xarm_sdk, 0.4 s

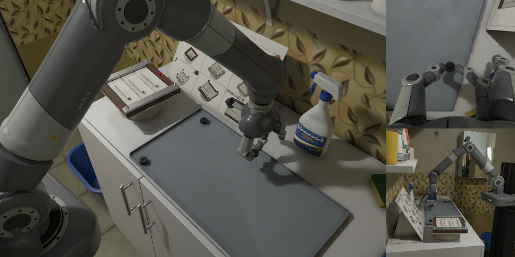R 623 -175 72, 6 -1 -100, 100 -3 6, 20, tips 0 -24 176, 30 101 174, 0 20 178, -30 96 176. Camera 26 -464 809, 53 47 -71, 65 -76 -2
arm.set_servo_cartesian([622.9, -174.9, 72.1, 176.3, 0.2, 88.2])
arm.set_gripper_position(113)
arm.move_thumb(0.0, -23.7, 176.2)
arm.move_index(30.3, 100.9, 173.9)
arm.move_middle(0.0, 19.9, 177.9)
arm.move_ring(-30.3, 96.5, 175.6)

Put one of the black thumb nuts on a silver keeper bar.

arm.set_servo_cartesian([633.8, -103.1, 103.6, 169.7, 2.5, 100.7])
arm.set_gripper_position(29)
arm.move_thumb(0.0, -18.2, 174.7)
arm.move_index(30.3, 96.3, 175.6)
arm.move_middle(0.0, 11.7, 174.7)
arm.move_ring(-30.3, 94.6, 176.3)
